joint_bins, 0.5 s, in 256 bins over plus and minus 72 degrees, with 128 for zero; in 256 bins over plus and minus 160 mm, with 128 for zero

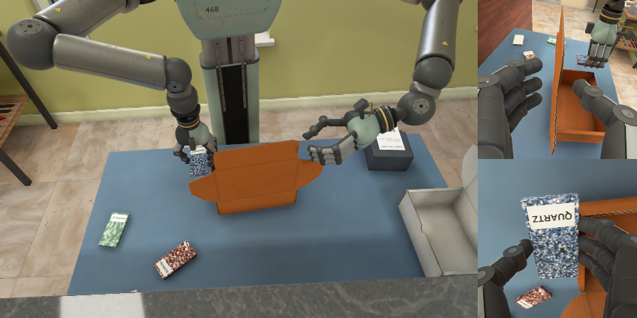R joints 93 39 -113 127 -71 -10 87, 382 -158 120, -1 2 -100, 3 100 2, 49, tips 0 -36 144, 23 30 146, 0 30 147, -23 30 147. L joints 73 62 -87 98 -29 47 146, 535 127 284, -3 -95 -31, -100 1 6, 34, tips 0 27 145, 23 -25 147, 0 -25 146, -23 -25 147. Torso joints 805. Base. Camera 1023 -93 858, -64 5 -77, 15 99 -6

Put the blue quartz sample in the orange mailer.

125 95 135 102 126 136 136 68 128 128 128 128 128 128 128 128 128 128 128 128 128 128 128 128 128 128 128 69 128 128 128 128 128 128 128 128 128 128 128 128 128 128 128 128
